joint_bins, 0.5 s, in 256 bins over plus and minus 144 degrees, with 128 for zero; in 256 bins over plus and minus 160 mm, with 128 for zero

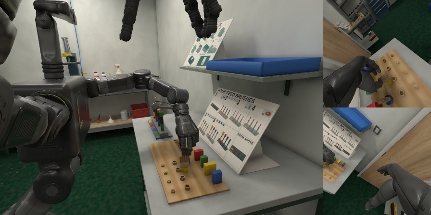R joints 153 72 -85 94 -81 115 -156, 325 -424 497, 0 0 -100, 100 -1 0, 96, tips 15 -12 123, 21 106 124, 4 106 125, -13 107 122, -28 104 102. L joints 98 13 -101 86 110 -46 -26, 451 -108 100, 0 0 -100, 1 100 0, 20, tips 15 -29 124, 23 -65 125, 6 -65 125, -9 -40 66, -22 -39 59. Torso joints 252. Base. Camera 255 -701 462, 19 94 -28, 97 -22 -7

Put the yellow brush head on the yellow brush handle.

128 128 128 128 128 128 128 255 128 128 128 128 128 128 128 128 128 128 128 128 128 128 128 125 128 127 127 126 129 127 53 128 128 128 128 128 128 128 128 128 128 128 128 128 128 128 128 128 128 128
